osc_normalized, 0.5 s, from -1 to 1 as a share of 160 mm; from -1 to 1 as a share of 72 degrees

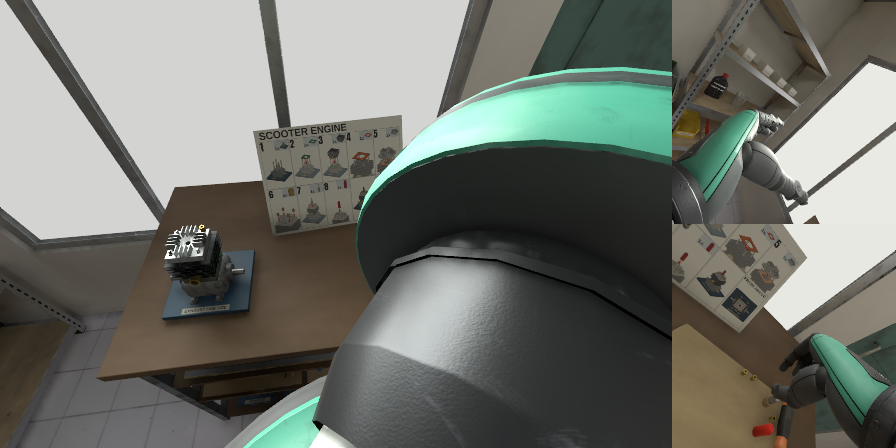R 59 -654 146, 7 -25 -97, 72 -66 22, 11, tips 15 29 125, 15 65 126, 6 44 74, -10 40 66, -22 39 59. L 402 387 519, 63 -77 -9, -78 -61 -14, 96, tips 15 12 123, 21 -106 124, 4 -106 125, -13 -107 122, -28 -104 102. Base. Head -54 48. Camera 47 -64 644, 39 -55 -74, -81 -58 0

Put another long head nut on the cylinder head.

[-0.414, -0.382, -0.135, 0.169, 0.036, -0.081, 0.77, 0.000, 0.000, 0.000, 0.000, 0.000, 0.000, 0.000, 0.000, 0.000, 0.000, 0.000, 0.000, 0.000, 0.000, 0.000, 0.000, 0.000, 0.000, 0.000, 0.000, 0.000, -1.00, 0.000, 0.000, 0.000, 0.000, 0.000, 0.000, 0.000, 0.000, 0.000, 0.000, 0.000, 0.000, 0.000, 0.000, 0.000, 0.000, 0.000, 0.000, 0.000, 0.000]
